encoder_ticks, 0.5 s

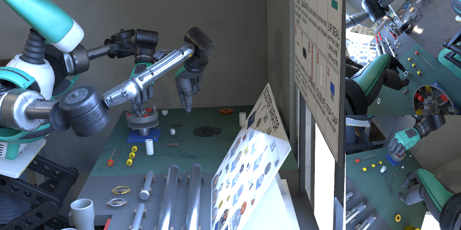R joints 113 34 -69 69 121 -99 -67, 585 -125 173, 0 1 -100, -35 94 1, 7, tips 15 30 124, 15 62 125, 6 43 74, -10 40 66, -21 39 59. L joints 116 43 -79 115 116 -68 -26, 431 1 131, 1 1 -100, 13 99 1, 13, tips 15 -27 125, 15 -66 126, 6 -44 74, -10 -41 66, -21 -39 59. Torso joints 93. Base. Camera 688 -1533 626, -10 94 -32, 99 8 -7
3334,2440,1262,2830,3419,916,1289,7,15,30,124,15,62,125,6,43,74,-10,40,66,-21,39,59,3371,2538,1148,3357,3362,1270,1755,13,15,-27,125,15,-66,126,6,-44,74,-10,-41,66,-21,-39,59,93,0,0,2048

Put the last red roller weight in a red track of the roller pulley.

3330,2441,1260,2833,3417,920,1288,8,15,30,124,15,62,125,6,43,74,-10,40,66,-21,39,59,3384,2355,1043,3405,3146,1427,2068,13,15,-27,125,15,-66,126,6,-43,74,-10,-41,66,-21,-39,59,95,0,0,2048
